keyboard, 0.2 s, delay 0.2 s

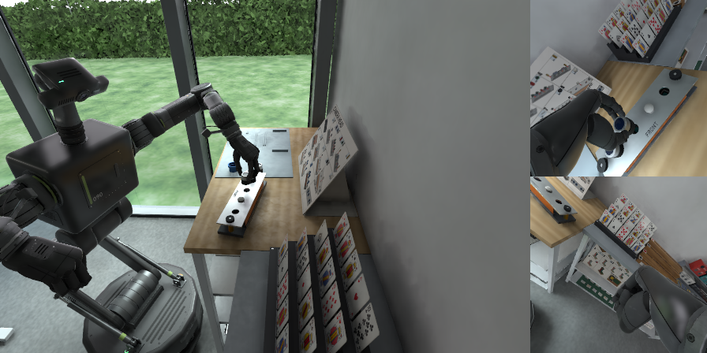R -400 488 350, 0 100 0, 100 0 0, 0, tips 21 44 80, 17 48 125, 6 43 74, -10 40 66, -22 39 59. L -84 532 822, -4 100 -1, -83 -2 56, 24, tips 15 -26 124, 24 -64 126, 6 -65 125, -10 -43 56, -22 -41 51. Base. Camera 654, -1 55 83, 100 3 0

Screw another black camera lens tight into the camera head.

R> w1 L> f1 x14
